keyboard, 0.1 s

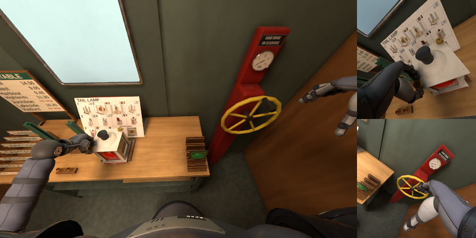R 387 237 221, 0 100 0, -5 0 100, 96, tips 15 -12 123, 21 106 124, 4 106 125, -13 107 122, -28 104 102. L -460 575 288, 0 100 0, 23 0 -97, 31, tips 16 -24 124, 24 -69 125, 7 -71 125, -10 -40 64, -22 -40 58. Base. Camera 769, 0 76 65, 100 0 0

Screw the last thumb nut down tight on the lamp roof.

L> q8 ring 0 0 1 little 1 0 1
